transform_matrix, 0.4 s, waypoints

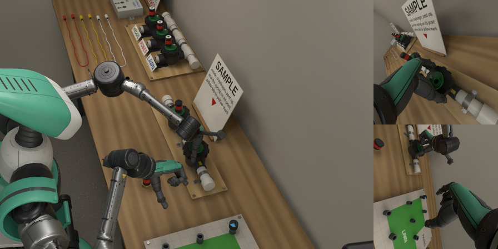R 469 -251 246, 32 -38 -87, 77 64 0, 56, tips 15 -2 124, 15 95 125, 6 43 74, -10 40 66, -21 39 59. L 625 38 88, 0 0 -100, -44 -90 0, 85, tips 15 4 125, 25 -96 125, 5 -97 125, -9 -40 62, -21 -39 56. Base. Camera 231 -1069 1317, 22 69 -69, 96 -28 3
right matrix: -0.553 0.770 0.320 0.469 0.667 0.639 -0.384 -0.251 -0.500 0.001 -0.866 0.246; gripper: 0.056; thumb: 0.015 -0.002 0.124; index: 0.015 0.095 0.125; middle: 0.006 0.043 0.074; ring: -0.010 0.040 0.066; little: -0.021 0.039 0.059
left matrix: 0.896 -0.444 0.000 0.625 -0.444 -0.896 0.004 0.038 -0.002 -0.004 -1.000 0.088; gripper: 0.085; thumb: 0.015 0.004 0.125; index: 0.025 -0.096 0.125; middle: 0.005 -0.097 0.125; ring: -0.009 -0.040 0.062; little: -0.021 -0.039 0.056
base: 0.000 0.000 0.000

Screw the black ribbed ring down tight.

right matrix: -0.553 0.770 0.319 0.469 0.666 0.638 -0.385 -0.250 -0.501 0.000 -0.866 0.247; gripper: 0.057; middle: 0.006 0.044 0.073
left matrix: 0.231 -0.973 -0.004 0.625 -0.973 -0.231 -0.003 0.039 0.002 0.005 -1.000 0.086; gripper: 0.071; thumb: 0.016 -0.018 0.127; index: 0.023 -0.083 0.126; middle: 0.006 -0.087 0.125; ring: -0.010 -0.041 0.058; little: -0.021 -0.039 0.053
